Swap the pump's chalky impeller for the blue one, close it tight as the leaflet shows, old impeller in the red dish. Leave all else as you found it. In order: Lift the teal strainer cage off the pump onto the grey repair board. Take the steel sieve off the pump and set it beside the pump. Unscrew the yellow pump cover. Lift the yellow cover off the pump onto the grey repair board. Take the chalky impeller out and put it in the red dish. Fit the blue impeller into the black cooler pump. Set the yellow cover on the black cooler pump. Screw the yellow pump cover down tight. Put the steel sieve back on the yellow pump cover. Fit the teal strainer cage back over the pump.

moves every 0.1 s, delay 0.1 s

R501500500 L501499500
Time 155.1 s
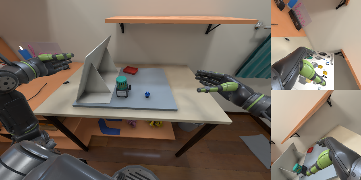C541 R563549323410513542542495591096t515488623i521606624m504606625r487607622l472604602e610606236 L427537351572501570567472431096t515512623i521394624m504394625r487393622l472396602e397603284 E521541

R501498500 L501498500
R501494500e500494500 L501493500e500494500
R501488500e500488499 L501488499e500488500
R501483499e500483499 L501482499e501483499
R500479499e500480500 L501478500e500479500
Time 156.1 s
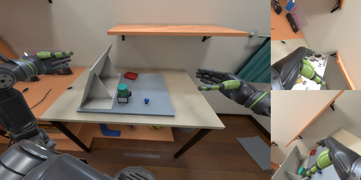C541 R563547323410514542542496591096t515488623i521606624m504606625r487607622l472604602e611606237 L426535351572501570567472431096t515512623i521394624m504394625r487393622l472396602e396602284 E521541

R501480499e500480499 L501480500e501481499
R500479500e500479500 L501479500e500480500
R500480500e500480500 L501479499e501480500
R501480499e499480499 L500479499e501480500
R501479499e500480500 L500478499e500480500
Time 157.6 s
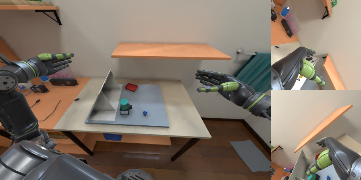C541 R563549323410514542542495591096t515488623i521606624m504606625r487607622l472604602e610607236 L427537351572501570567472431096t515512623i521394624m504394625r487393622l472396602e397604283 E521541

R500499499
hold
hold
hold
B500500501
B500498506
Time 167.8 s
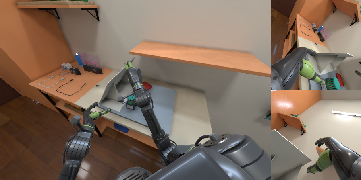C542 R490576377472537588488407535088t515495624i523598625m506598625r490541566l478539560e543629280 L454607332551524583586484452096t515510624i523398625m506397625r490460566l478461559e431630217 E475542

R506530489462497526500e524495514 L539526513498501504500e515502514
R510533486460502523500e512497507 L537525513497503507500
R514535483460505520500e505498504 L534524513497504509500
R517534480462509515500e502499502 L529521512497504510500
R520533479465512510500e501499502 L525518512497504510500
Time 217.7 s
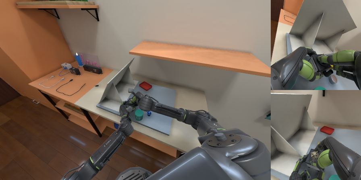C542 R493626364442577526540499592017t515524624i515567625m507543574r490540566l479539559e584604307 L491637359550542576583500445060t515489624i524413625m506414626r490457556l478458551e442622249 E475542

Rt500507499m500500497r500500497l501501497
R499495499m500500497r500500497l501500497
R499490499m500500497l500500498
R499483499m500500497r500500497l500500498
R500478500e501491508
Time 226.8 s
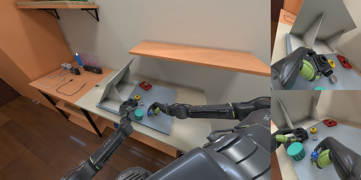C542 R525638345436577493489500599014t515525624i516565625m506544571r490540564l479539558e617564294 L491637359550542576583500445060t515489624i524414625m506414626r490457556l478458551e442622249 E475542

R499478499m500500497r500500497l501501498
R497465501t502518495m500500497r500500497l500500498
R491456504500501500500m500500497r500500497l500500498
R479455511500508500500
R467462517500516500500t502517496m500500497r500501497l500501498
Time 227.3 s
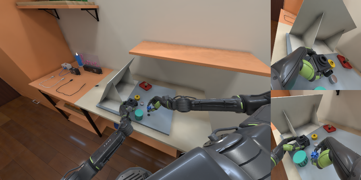C542 R523622347436577494491500600014t515526624i515566625m506544567r490540560l479540554e618555294 L490637359550542576583500445060t515489624i524414625m506414626r490457556l478458551e441622249 E475542

R458477521500520500500e472568524
R453489523500522499500e453580533
R453496523501521499500m500501498r500501499l500501498e440572533
R458500521501519500500
R468503516501515500500
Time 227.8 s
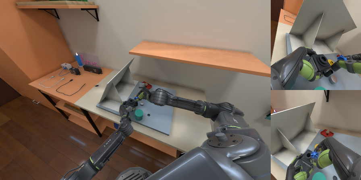C542 R500614359439577517527500596014t515526624i515566625m506544564r490541557l478541552e600587307 L491638359550542576583500445060t515489624i524414625m506414626r490457556l478458551e442622249 E475542

R480505509500510500500r499501499
R491504503500506500500
R497501500
hold
hold
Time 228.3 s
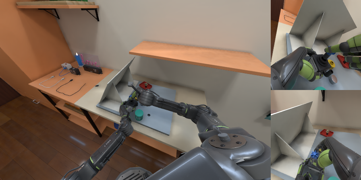C542 R493616364441577525540500592015t515526624i515566625m506545563r490542556l478542551e584598312 L491638359550542576584500445060t515489624i524414625m506414626r490457556l478458551e442622249 E475542

hold
R499500499
R500502500
R500504500
R500504500
R500504499
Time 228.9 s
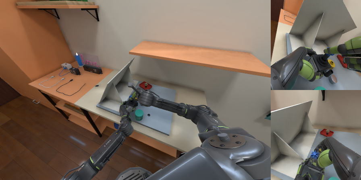C542 R493617364441577525540500592015t515526624i515566625m506545563r490542556l478542551e584599311 L491638359550542576583500445060t515489624i524414625m506414626r490457556l478458551e442622249 E475542

R500504499
R500504499
R499504499
R499504499
R499504499
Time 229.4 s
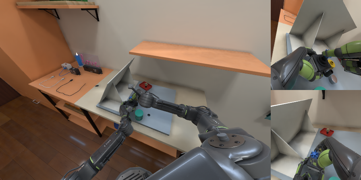C542 R493620364441577525540500592015t515526624i515565625m506545563r490542556l478542551e584600311 L491638359550542576583500445060t515489624i524414625m506414626r490457556l478458551e442622249 E475542

R500503499
R500504499
R500504499
R499504499
R499504499
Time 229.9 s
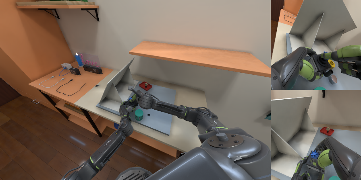C542 R493623364441577525540500592015t515526624i515565625m506545563r490542556l478542551e584601310 L491638359550542576583500445060t515489624i524414625m506414626r490457556l478458551e442622249 E475542

R500504499
R500504499
R500504499
R499504499e501499501
R499504499
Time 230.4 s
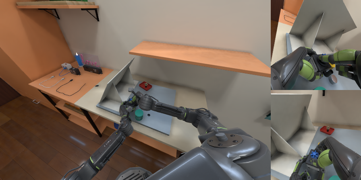C542 R493626364441577525540500592015t515525624i515565625m506545563r490542556l478542551e584602309 L491638359550542576583500445060t515489624i524414625m506414626r490457556l478458551e442622249 E475542

R500499499
hold
hold
hold
hold
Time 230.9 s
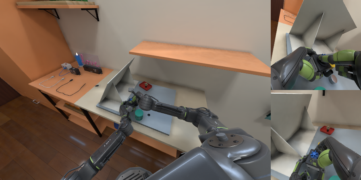C542 R493626364441577525540500592015t516525624i515565625m506545563r490542556l478542551e585601309 L491637359550542576583500445060t515489624i524414625m506414626r490457556l478458551e442622249 E475542

hold
R499499499501499500500t500515496i502486496r500501500
R499499499500498500500t500506499i501494499
R499499499500498500500t500499500i500501500r500499500
R499499499500498500500t500497500i500503500r500499500
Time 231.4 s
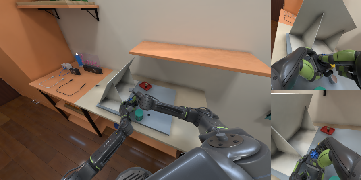C542 R493626364441577524538500592016t516525624i515566625m506545563r490543556l478542551e585601309 L491637359550542576583500445060t515489624i524414625m506414626r490457556l478458551e442622249 E475542

R499499499500498500500t500495500i500504500
R500497499500498500500t499486500i500515500m500499504r500500503l500499503
R503490498t499480500i500521500m500498507r500499504
R505483498501498499500t499486500i500516500m500498507r500497504l501498506
R506482500502490494500m500500506r500499506
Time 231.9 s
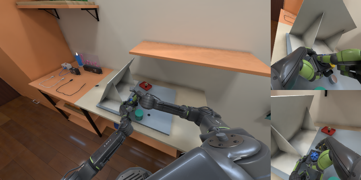C542 R494623364440577522535500594041t515508625i515585626m506543568r490541559l478540554e587599309 L491637359550542576583500445060t515489624i524414625m506414626r490457556l478458551e442622249 E475542

R506485504503481489500m500501504l500500503
R504490506505471484500m500501503l500500502
R501495505506464481500r500500502l500500502
R500498505507461479500m500500501
R499499506507461479500l501500501
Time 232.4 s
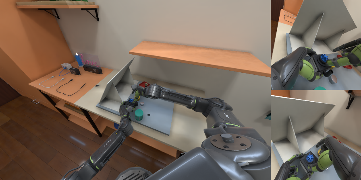C542 R497619366457590504486489598047t515504625i515588626m506544574r490540565l478539559e593587313 L491637359550542576584500445060t515489624i524414625m506414626r490457556l478458551e442622249 E475542

R499500506507461479500
R499502506507461479500
R500505509507463480500
R503509514506469483500
R509516524504481490500
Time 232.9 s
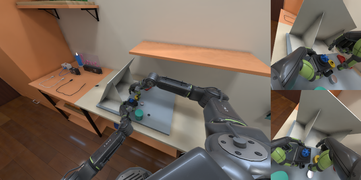C542 R498621371494600498423497564047t515504625i515588626m506544574r490540566l479539559e588578321 L491637359550542576584500445060t515489624i524414625m506414626r490457556l478458551e442622249 E475542

R513522532
R512520529
R508514520
R504506509
R501501502
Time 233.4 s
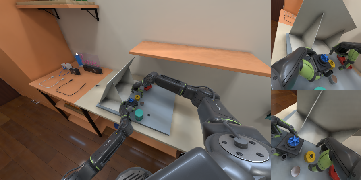C542 R504631385500600500417500555047t515504625i515588626m506544574r490540566l479539559e582579323 L491637359550542576584500445060t515489624i524414625m506414626r490457556l478458551e442622249 E475542

hold
hold
hold
hold
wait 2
R499498498
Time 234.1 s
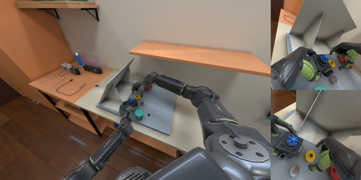C542 R504631385500600500417500555047t515504625i515588626m506544574r490540566l479539559e582580324 L491637359550542576583500445060t515489624i524414625m506414626r490457556l478458551e442622249 E475542

hold
hold
hold
R500503499t500504500i500496500
R500507498
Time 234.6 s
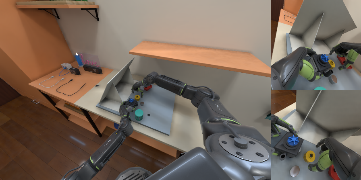C542 R504631385500600500417500555047t515504625i515588626m506544574r490540566l479539559e582580324 L491637359550542576583500445060t515489624i524414625m506414626r490457556l478458551e442622249 E475542

R500511498t500504500i500496500
R500513498t500504500i500496500
R500513498500500499500i500496500e498502500 Lt506453486i497526496m500525493
R500510498t500503500i500496500
R499506499t500503500i500495500
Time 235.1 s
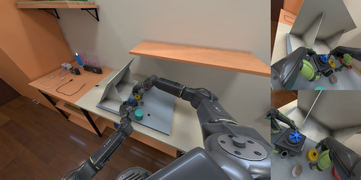C542 R504638384500600500417500555038t515510625i515582626m506544574r490540566l479539559e582582323 L491637359550542576583500445060t515489624i524414625m506414626r490457556l478458551e442622249 E475542

R499505498t500503500i500495500
R500502499t500504500i500495500
Rt500504500i500494500
Rt500504500i500494500
Rt500504500i500497500
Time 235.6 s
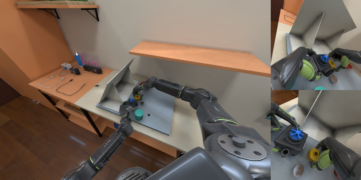C542 R504640385501600500417500555029t515515625i515575626m506544574r490540566l479539559e581582323 L491637359550542576583500445060t517490625i523414625m506415625r490457556l478458551e442622249 E475542

Rt501507499i501493498
Rt501514498i502486497m500500497r500500497l500500498 Lt503453486
R499497499t502520496i503479495
R499488499i502480495m500500497r500500497l501500497
R499477498t502521496i502479495m500500497r500500497
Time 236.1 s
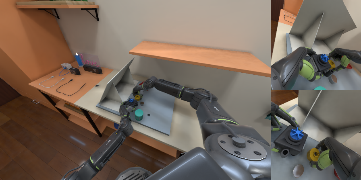C542 R504640385501600500417500555026t515517624i516572625m506544571r490540563l479539557e581582323 L491637359550542576583500445060t516490625i523414625m506415625r490457556l478458551e442622249 E475542

R499464498m500500497l501501498
R497455495t501521496m500500497r500500497l500500498
R490454483
R482461470499498500500m500500497r500501497l500500498
R480477466499491500500
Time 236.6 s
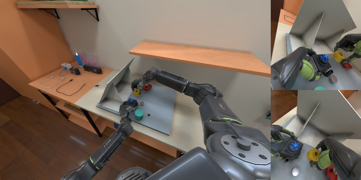C542 R501620380500600500416500555026t515517624i515571626m506544567r490540560l479539554e584576324 L491637359550542576583500445060t516490625i523414625m506415625r490457556l478458551e442622249 E475542

R481491468500482500500m500500497r500501498l500501498
R486498477500471500500
R492500486499461500500
R494500492499457500500m500501499r500501499l500501499
R495499493499456501500e473500511
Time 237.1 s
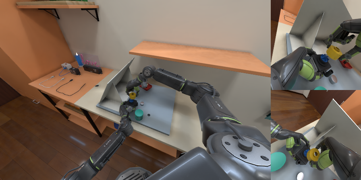C542 R494616368501600500400501508026t515517624i515571626m507544564r490541557l478541552e581576326 L491637359550542576583500445060t516490624i523414625m506415625r490457556l478458551e442622249 E475542

R495499493500456501500e468499512
R496500494500457500500r499501499e463497512
R497501494500459500500e462496511
R498500496500464500500e464494509
R498502496500474500500
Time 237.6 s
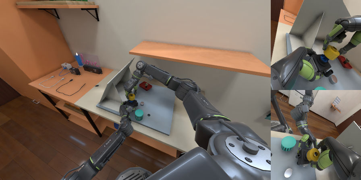C542 R492617365500600500424500435026t515517624i515571626m506545563r490542556l478541551e563575332 L491637359550542576583500445060t516490624i523414625m507415625r490457556l478458551e442622249 E475542

R498502497500484500500
R500502497501492499500
hold
R500499499500500500500
hold
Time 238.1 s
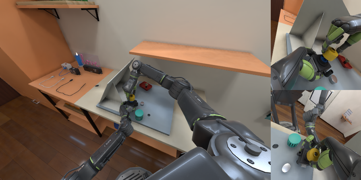C542 R492618364501600500440501420026t515517624i515571626m506545563r490542556l478541551e555574333 L491637359550542576583500445060t516490624i523414625m507415625r490457556l478458551e442622249 E475542

hold
hold
R499500498
R498502498
R498504497
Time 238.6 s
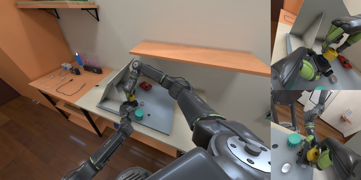C542 R492618364500600500439500420026t515517624i515571626m506545563r490542556l478541551e555574333 L491637359550542576583500445060t516490624i523414625m507415625r490457556l478458551e442622249 E475542

R498504497
R499504497
R499504498
R500504498 Lt503453486i499525497m499524494
R500504499
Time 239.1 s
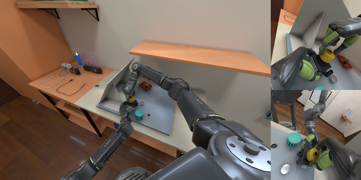C542 R491621363500600500439500421026t515517624i515571626m506545563r490542556l478541551e555575333 L491637359550542576583500445060t515490624i523414625m507415625r490457556l478458551e442622249 E475542

R500504499
R499504498
R500504498
R500504499
R500499498
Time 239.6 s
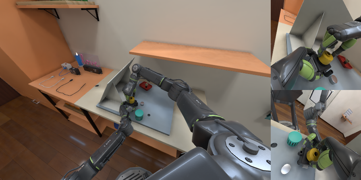C542 R492624363500600500439500420026t515517624i515571625m506545563r490542556l478541551e555576333 L491637359550542576584500445060t515489624i524414625m506414626r490457556l478458551e442622249 E475542

R500498499
hold
hold
hold
hold
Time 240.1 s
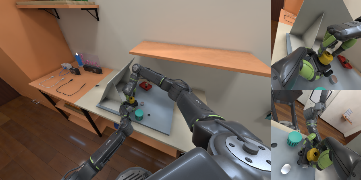C542 R492623363500600500439500420026t515517624i515571626m506545563r490542556l478541551e555576333 L491637359550542576584500445060t515489624i524413625m506414626r490457556l478458551e442622249 E475542

R500500499501502500500
R500500499501505500500t502524495i503478494r500501500
R500500499500514500500i503477493
R500500500500524500500
R500500500501535500500
